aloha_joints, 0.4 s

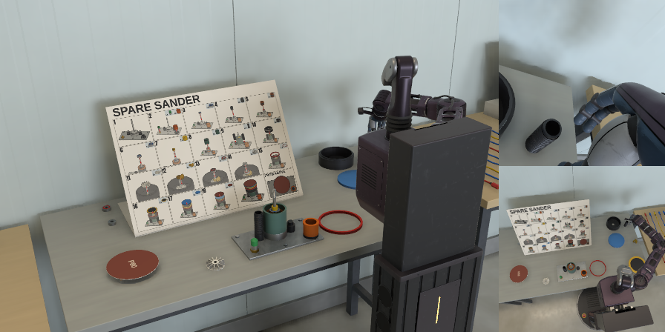R joints 91 54 -95 78 60 -64 64, 622 -343 109, 3 6 -100, 86 -51 0, 41, tips 13 13 104, 20 66 105, 5 66 105, -9 34 56, -18 34 49. Torso joints 612. Base. Camera -1084 918 952, 83 -36 -42, -41 -91 -4
[1.586, 0.935, -1.652, 1.357, 1.054, -1.113, 1.123, 0.51, 0.013, 0.013, 0.104, 0.020, 0.066, 0.105, 0.005, 0.066, 0.105, -0.009, 0.034, 0.056, -0.018, 0.034, 0.049, 0.612, 0.000, 0.000, 0.000]

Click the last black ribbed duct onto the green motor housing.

[1.574, 0.855, -1.695, 1.236, 1.073, -1.050, 1.111, 0.51, 0.013, 0.012, 0.105, 0.020, 0.066, 0.105, 0.005, 0.066, 0.105, -0.009, 0.034, 0.056, -0.018, 0.034, 0.049, 0.611, 0.000, 0.000, 0.000]
